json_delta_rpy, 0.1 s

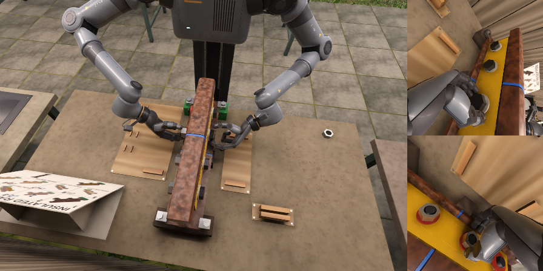R 434 -70 112, 0 100 0, -1 0 -100, 47, tips 17 15 124, 26 78 125, 6 78 125, -13 40 66. L 431 70 116, -1 -100 -1, -71 0 70, 47, tips 16 -15 123, 26 -78 125, 6 -78 125, -13 -40 66. Base. Camera 840 87 795, -51 -8 -86, -15 99 0

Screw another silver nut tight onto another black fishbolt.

{"right": {"position": {"x": 0.5, "y": -0.1, "z": 0.8}, "rotation": {"roll": -0.2, "pitch": -11.3, "yaw": 0.0}}, "left": {"position": {"x": 0.3, "y": 0.1, "z": -0.2}, "rotation": {"roll": 0.1, "pitch": 8.4, "yaw": 0.1}}}
